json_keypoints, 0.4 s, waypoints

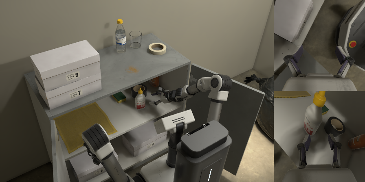R 578 -243 538, 75 45 -48, 65 -65 39, 56. L 374 235 408, 12 -22 -97, -88 -48 0, 96. Camera -625 636 1844, 65 -41 -64, -54 -84 -1
{"right": {"points": [488.0, -297.4, 596.2, 553.0, -218.1, 523.2, 602.6, -267.7, 553.2]}, "left": {"points": [359.5, 261.5, 524.0, 323.0, 207.3, 407.8, 424.6, 263.4, 407.6]}}

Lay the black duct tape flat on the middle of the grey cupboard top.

{"right": {"points": [579.0, -312.6, 612.0, 669.1, -247.0, 553.5, 696.4, -317.0, 566.8]}, "left": {"points": [359.5, 261.7, 523.8, 323.0, 207.3, 407.7, 424.5, 263.4, 407.5]}}
